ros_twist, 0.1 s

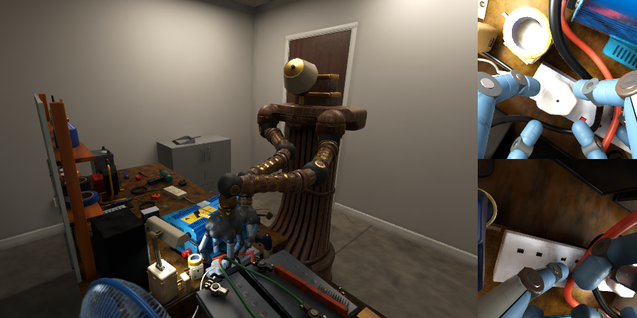R 811 344 42, 31 31 -90, 89 -43 15, 9, tips 0 5 176, 34 0 132, 0 34 132, -34 0 132. L 925 351 75, 9 -9 -99, -23 -97 7, 59, tips 0 38 178, 41 0 179, 0 -40 179, -41 0 179. Camera 1350 964 663, -61 -74 -28, -77 64 0

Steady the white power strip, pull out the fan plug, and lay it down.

right_twist: {linear: {x: 0.001, y: 0.001, z: -0.006}, angular: {x: 0.00, y: 0.00, z: 0.00}}
right_gripper: {position: 0.016}
right_thumb: {thumb_x: 0.000, thumb_y: -0.011, thumb_z: 0.007}
right_index: {index_x: 0.000, index_y: 0.000, index_z: 0.000}
right_middle: {middle_x: 0.000, middle_y: 0.000, middle_z: 0.000}
right_ring: {ring_x: 0.000, ring_y: 0.000, ring_z: 0.000}
left_twist: {linear: {x: 0.006, y: -0.008, z: -0.002}, angular: {x: 0.00, y: 0.00, z: 0.00}}
left_gripper: {position: 0.062}
left_thumb: {thumb_x: 0.000, thumb_y: 0.000, thumb_z: 0.000}
left_index: {index_x: 0.000, index_y: 0.000, index_z: 0.000}
left_middle: {middle_x: 0.000, middle_y: 0.000, middle_z: 0.000}
left_ring: {ring_x: 0.000, ring_y: 0.000, ring_z: 0.000}
